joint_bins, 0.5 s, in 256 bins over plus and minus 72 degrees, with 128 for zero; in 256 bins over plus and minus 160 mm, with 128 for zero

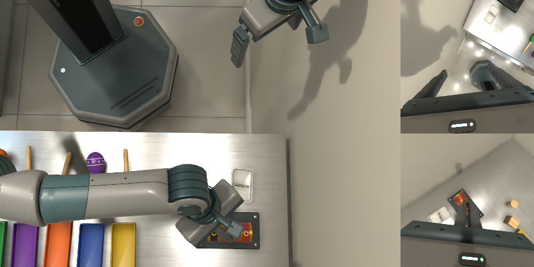R joints 81 13 -89 72 -123 68 56, 823 -10 119, 49 7 -87, 15 -99 0, 7. L joints -39 147 33 114 124 -57 49, 544 260 280, 0 0 -100, 0 -100 0, 128. Torso joints 783. Camera 717 -18 963, -14 10 -99, 57 82 0

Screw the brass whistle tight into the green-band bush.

128 116 128 116 121 146 162 0 128 128 128 128 128 128 128 255 128
